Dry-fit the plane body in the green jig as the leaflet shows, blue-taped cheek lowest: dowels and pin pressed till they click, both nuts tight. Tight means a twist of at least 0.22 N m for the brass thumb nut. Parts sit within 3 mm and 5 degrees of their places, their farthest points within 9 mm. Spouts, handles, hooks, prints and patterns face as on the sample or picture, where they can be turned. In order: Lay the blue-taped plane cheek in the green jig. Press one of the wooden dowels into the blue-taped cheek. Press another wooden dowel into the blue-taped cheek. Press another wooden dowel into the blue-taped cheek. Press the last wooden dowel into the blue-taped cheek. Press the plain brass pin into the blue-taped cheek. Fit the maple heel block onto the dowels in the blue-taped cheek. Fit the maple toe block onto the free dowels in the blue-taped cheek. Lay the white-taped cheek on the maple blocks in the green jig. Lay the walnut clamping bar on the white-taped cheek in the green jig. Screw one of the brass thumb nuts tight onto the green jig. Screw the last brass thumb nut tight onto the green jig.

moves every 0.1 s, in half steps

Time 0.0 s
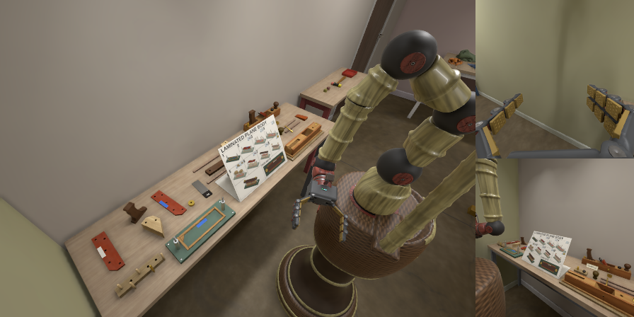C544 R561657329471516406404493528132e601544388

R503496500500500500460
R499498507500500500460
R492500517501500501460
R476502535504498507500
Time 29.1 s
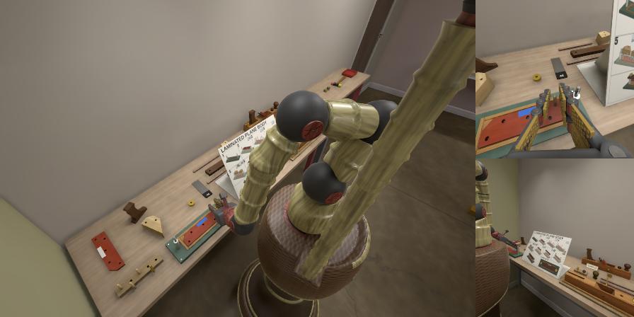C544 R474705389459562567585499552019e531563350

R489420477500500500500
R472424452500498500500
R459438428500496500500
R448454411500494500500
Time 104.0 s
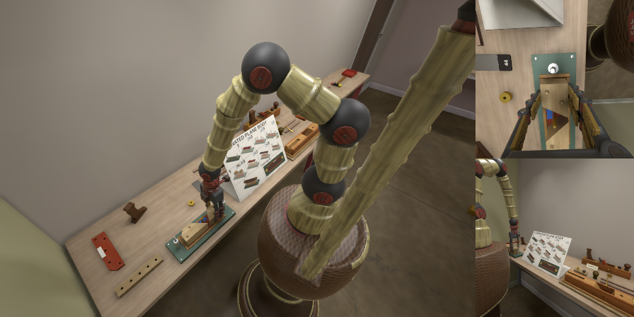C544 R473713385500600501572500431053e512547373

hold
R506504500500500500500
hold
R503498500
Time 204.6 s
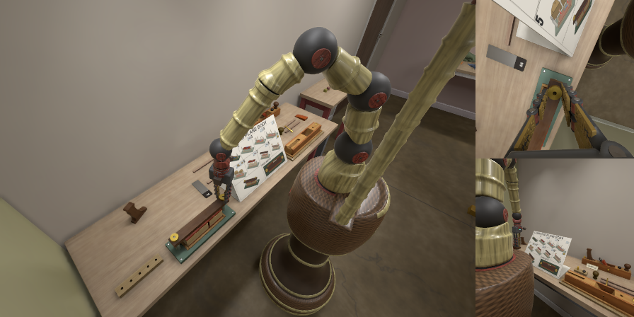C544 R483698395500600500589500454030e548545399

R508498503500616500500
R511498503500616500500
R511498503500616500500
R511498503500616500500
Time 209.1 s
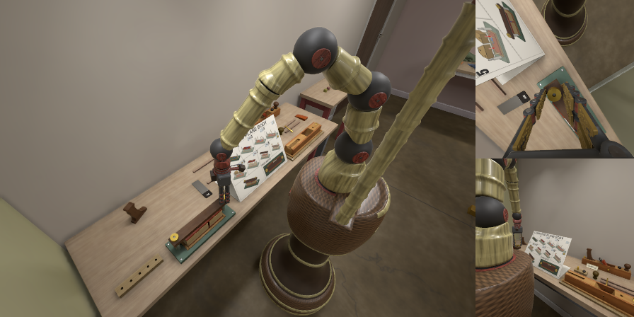C544 R484698395501600500525500403039e548545399

R503498500501384499500
R503498500500384500500
R503496500500384500500
R504496501501384501500
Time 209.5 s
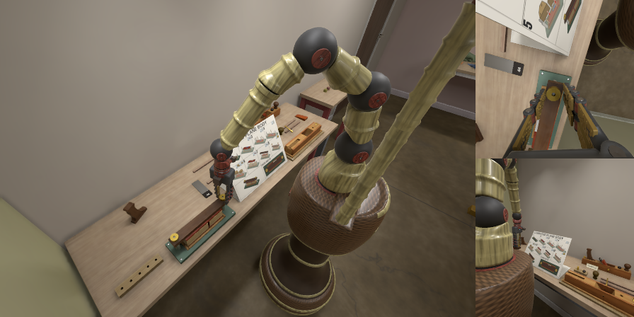C544 R484699395501600500593499462039e548545399

R503496500501384501500
R503496500500384500500
R501496501501384499500
R503498503501384499500
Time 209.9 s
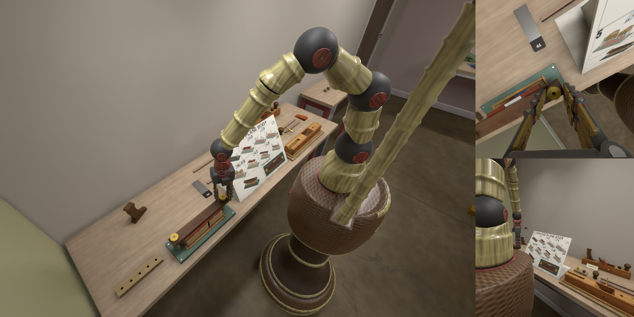C544 R484698395500600500591499542039e548545399

R503498500500386500487
R503496500500386500500
R504494501500392500500
R504496501500428500500
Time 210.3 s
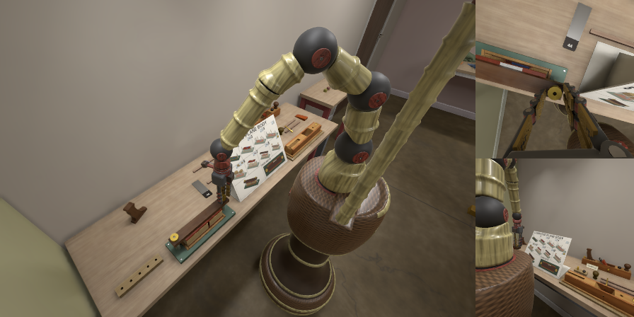C544 R484698395501600500533500594039e548545399

hold
hold
hold
R503496500
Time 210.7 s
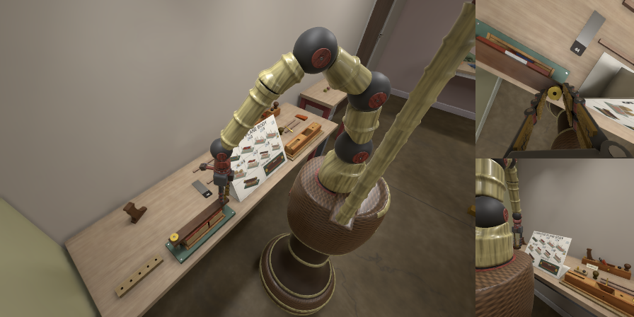C544 R484698396501600500521500598034e548545399

hold
hold
hold
R503496500500544500495
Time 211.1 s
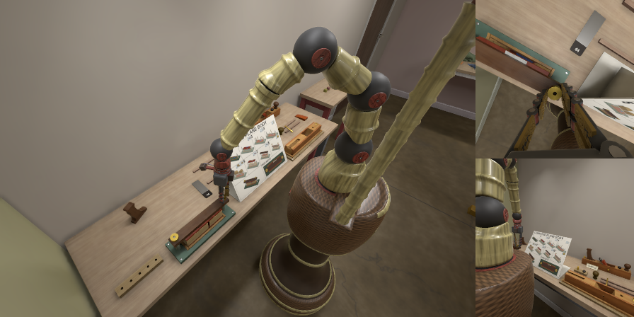C544 R484698395501600500521500598030e548545399

R503496500500590500500
R503496500499614501500
R504496501499616501500
R504496501499616501500
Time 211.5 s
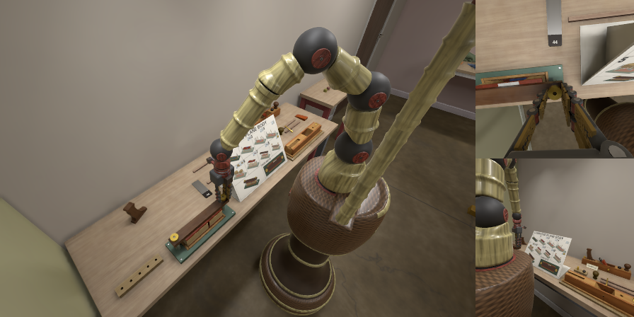C544 R484699395501600500580499560030e548545399

R506496503499616501500
R506496503499616501500
R506496503499616501500
R508496503500616500500
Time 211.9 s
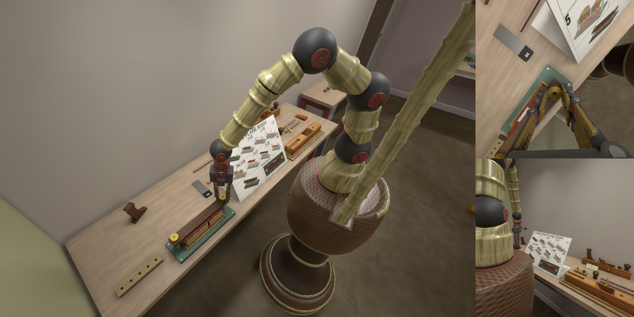C544 R483699395500600500599500483030e548545399

R508496503500616500500
R508496503500616500500
R510496501500616500500
R510496501500616500500
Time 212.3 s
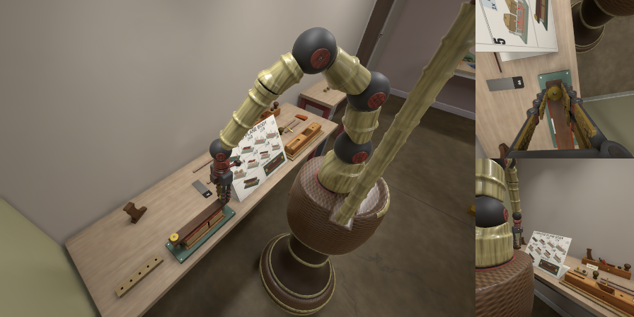C544 R483699395500600500555500416030e548545399

R510496501500616500500
R511496500499616499500
R511496500499616499500
R510496499499616499500
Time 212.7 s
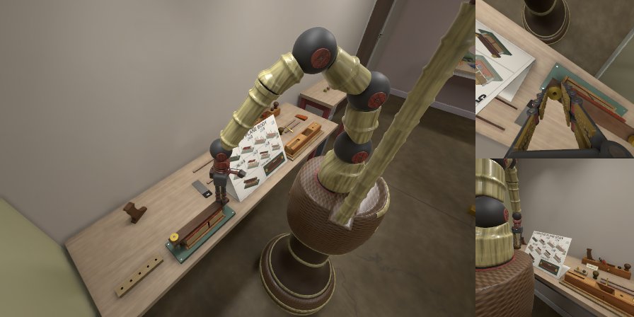C544 R483699396500600501476501403030e548545399

R510496499499616499500
R511496497497616500500
R510496496497616500500
R510496496497616500500
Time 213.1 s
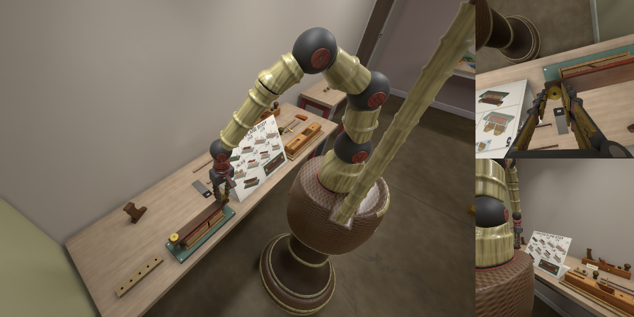C544 R483699396500600502413501451030e548545399

R508496497496616501500
R507496496496616501500
R507496496496616501500
R507496496497616500500
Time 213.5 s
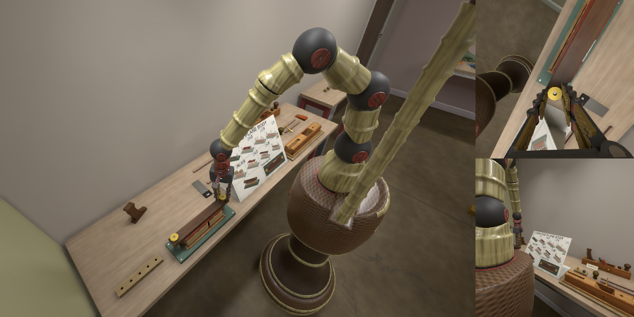C544 R484699396501600501405500531030e548545399

R506496497499616501500
R504496496499616501500
R504496496499608501510
R503496497499570501509
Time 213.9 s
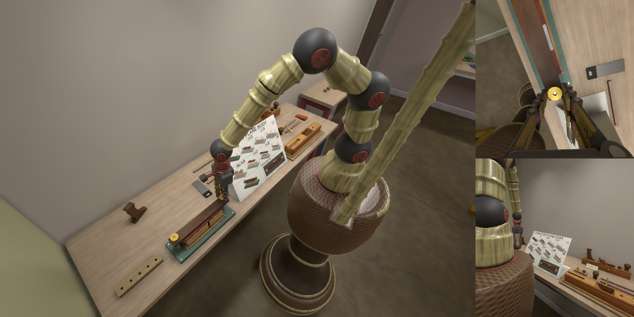C544 R484699396501600501456500590030e548545399

R504496499
hold
hold
hold
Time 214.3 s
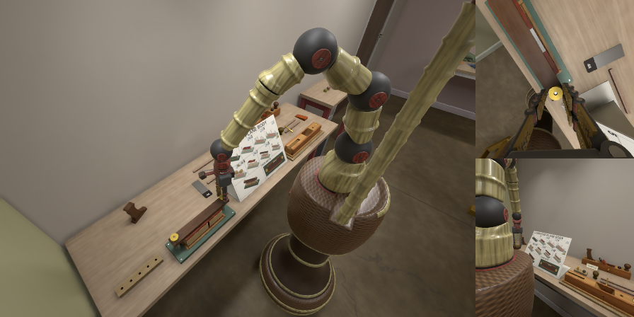C544 R484699395501600501468500595036e548545399

hold
hold
hold
R503496500500456500500
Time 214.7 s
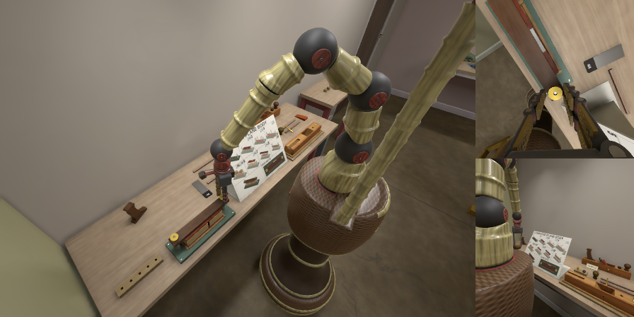C544 R484699396501600500467500594039e548545399

R503496500500410500500
R503496500500386500500
R503496500500384500500
R503498500500384500500
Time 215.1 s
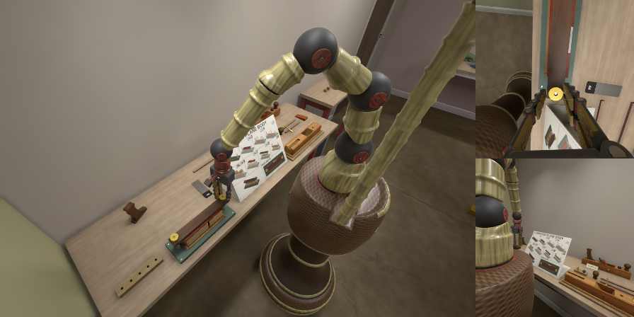C544 R484699395501600500419500559039e548545399

R503498500501384499500
R503496500501384499500
R501496501500384500500
R503496503500384500500
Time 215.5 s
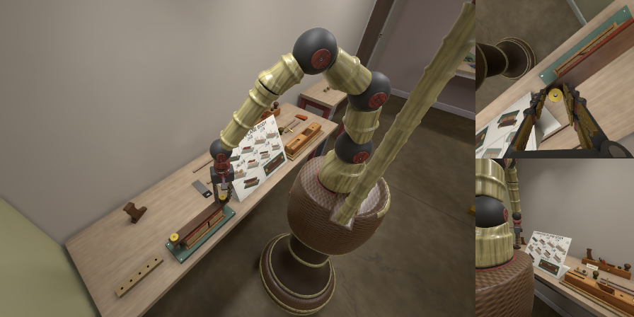C544 R484699395501600500402501481039e548545399

R504496501500386500500
R503496500500386500500
R503496500500384500500
R503496500501384499500
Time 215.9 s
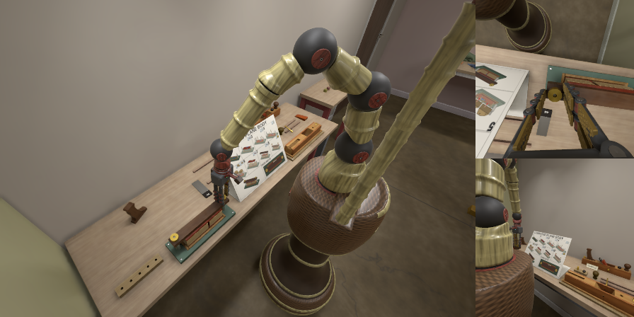C544 R484699395501600500456500410039e548545399

R503496500501384499500
R503498500500384500500
R503498503500384500500
R503496503500384500500
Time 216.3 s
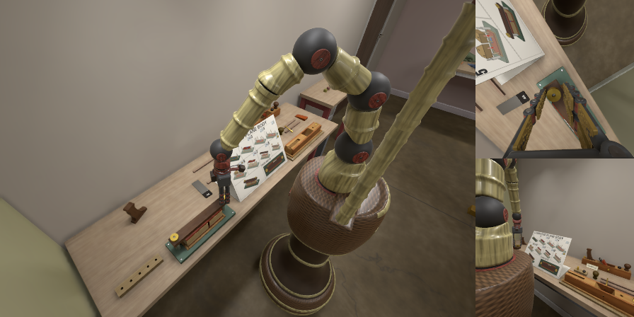C544 R484699395501600500535500406039e548545399

R503496500501384501500
R503496500501386501500
R503496500500386500500
R504496501501384499500
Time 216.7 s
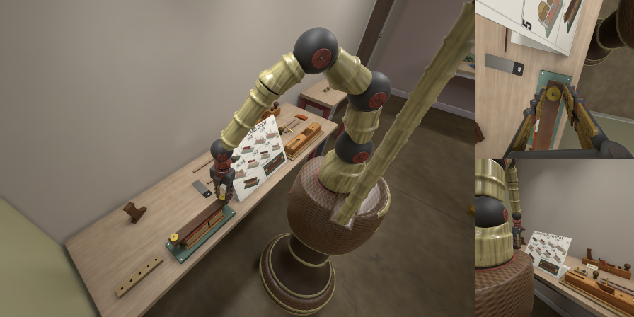C544 R484699395500600500592500462039e548545399

R504498501501384499500
R503498500500384500500
R501496501500384500500
R503496500500384500500
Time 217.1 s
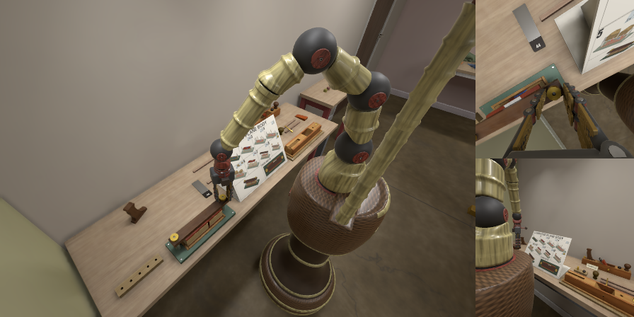C544 R484699395501600500591499542039e548545399

R503496500500384500487
R503496500500384500500
R504496501500392500500
R504496501500430500500
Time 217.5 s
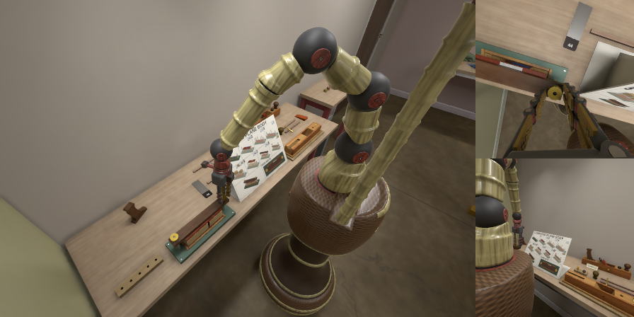C544 R484699395501600500533500594039e548545399

hold
hold
hold
hold
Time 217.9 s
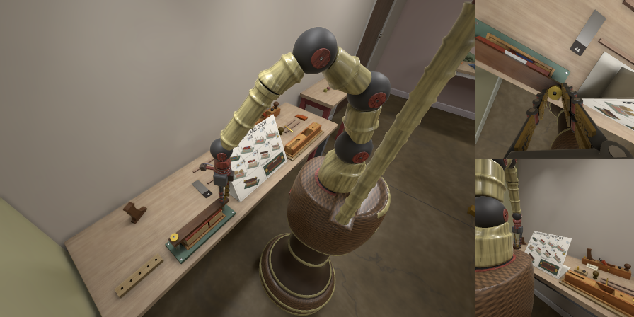C544 R484699395501600500521500598030e548545399

R503496500500500500495
hold
hold
R503498500501546501500
R503498500500592500500
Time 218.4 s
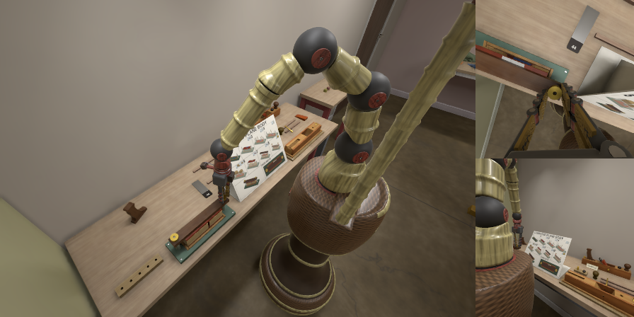C544 R484699395500600500541500591030e548545399

R503498500499614501500
R503498503499614501500
R503498503499616501500
R504498504499616501500
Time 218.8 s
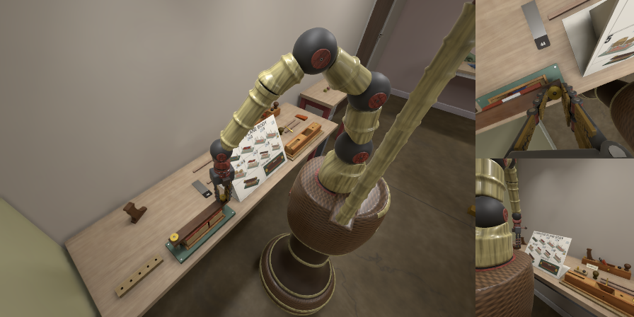C544 R484699395500600500594500533030e548545399

R506498503499616501500
R506498503500616500500
R507498504500616500500
R508498503500616500500
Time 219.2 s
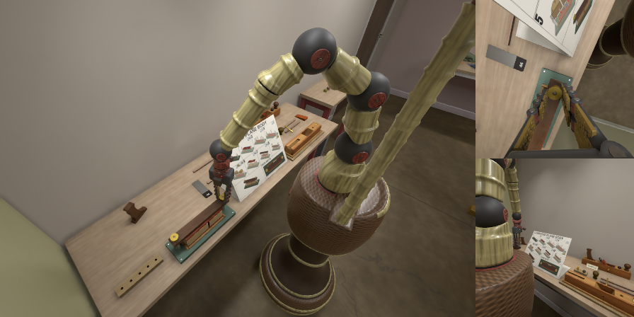C544 R483699395500600500589500454030e548545399

R508498503500616500500
R511498503500616500500
R511498503500616500500
R511498503499616499500
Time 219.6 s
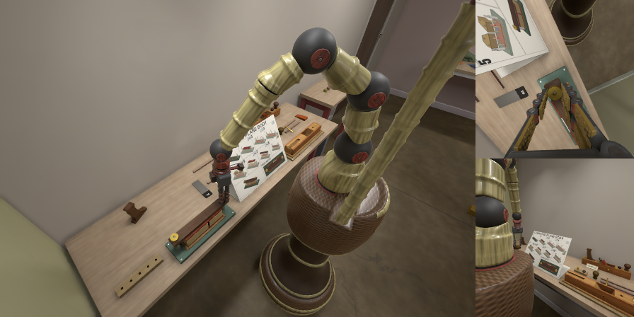C544 R483699396500600501526501404030e548545399

R511498500499616499500
R511498500499616499500
R513498499499616499500
R511498497497616500500
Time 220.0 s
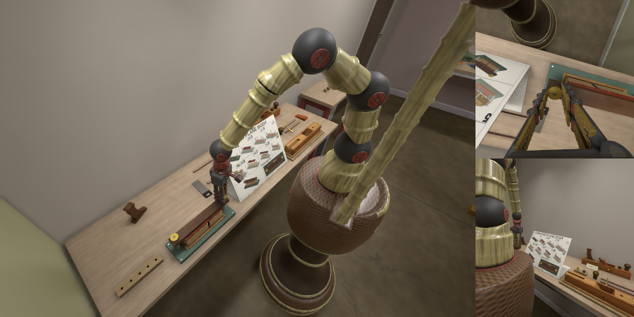C544 R483699396500600502457501410030e548545399

R511498497497616500500
R510498496496616499500
R510498496496616499500
R510498496496616501500
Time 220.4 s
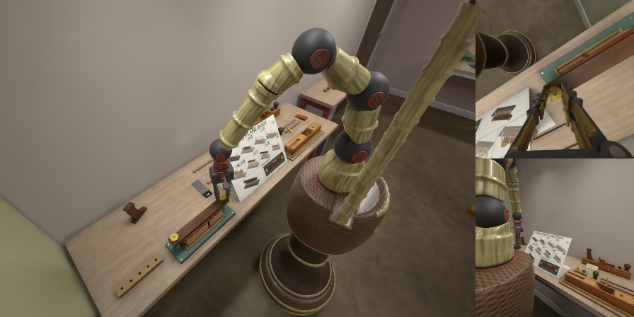C544 R484699396501600501402501480030e548546399

R507498496497616500500
R507498496497616500500
R507498496497616500500
R504496496497616500500
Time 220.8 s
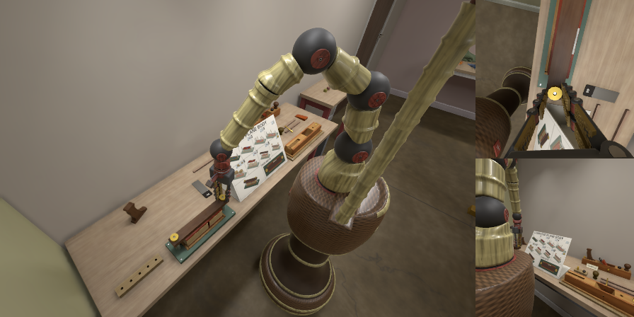C544 R484699396501600501413500550030e548546399

R504496496499616501500
R504496496499610501510
R503496497499572501509
hold
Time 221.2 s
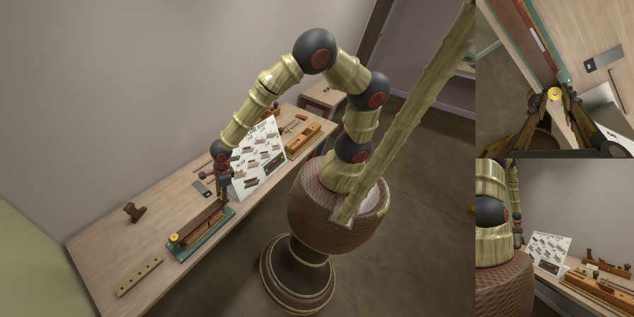C544 R484699396501600501468499595030e548546399

R504496499499504501500
hold
R503496500
hold
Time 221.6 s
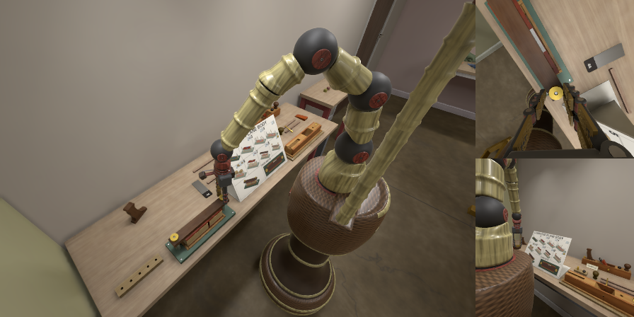C544 R484699395500600501468500595039e548545399

hold
hold
R501496501500456500500
R503496500500414500500
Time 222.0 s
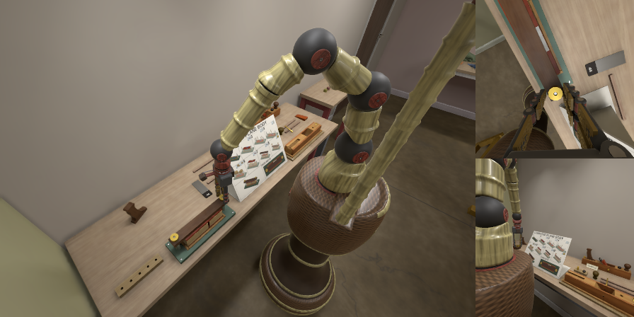C544 R484699395501600500451500587039e548546399

R503496500500392500500
R503496500500390500500
R504496501500390500500
R504496501501390499500
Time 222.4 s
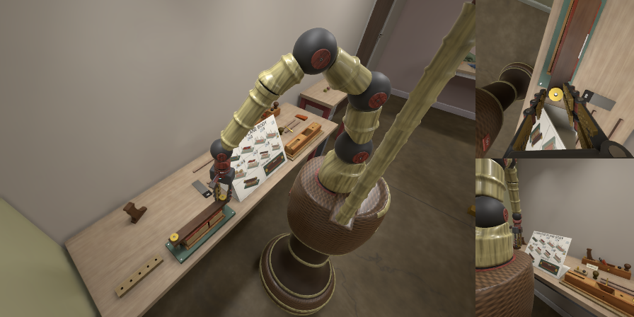C544 R484699395501600500404500528039e548546399

R503496500501390499500
R501496501500390500500
R501498501500390500500
R504496501500390500500
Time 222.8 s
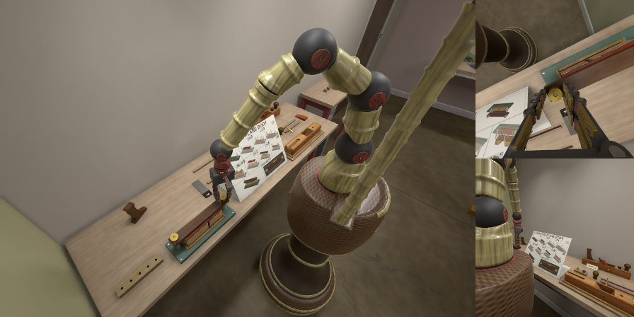C544 R484699395501600500412501452039e548546399

R503496500500390500500
R503496500500390500500
R503498500501390499500
R503498500501390499482
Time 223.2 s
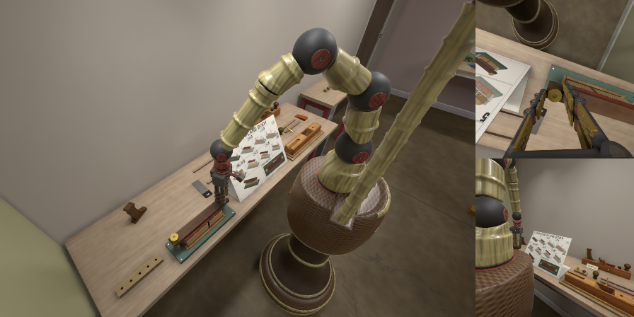C544 R484699395501600500462501407039e547546399

R501496501500390500500
R503496503500396500500
R504496501500432500500
hold
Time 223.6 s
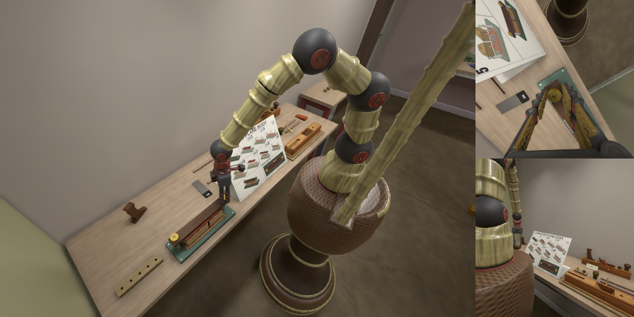C544 R484699396501600500528500404033e547546399

hold
hold
R503496497500544500500
R503496497499588501500
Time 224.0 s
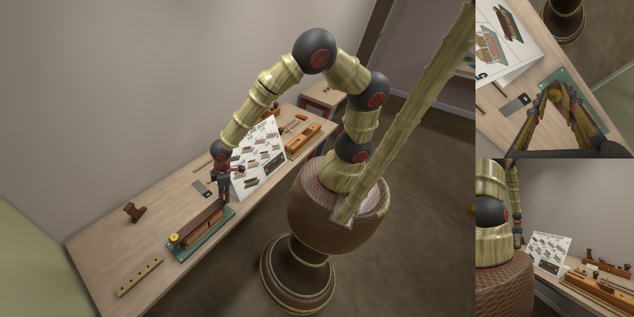C544 R484699396501600501512500401030e547546399

R501496499499612501500
R501496499499614501500
R503496500499614501500
R503496500500614503500
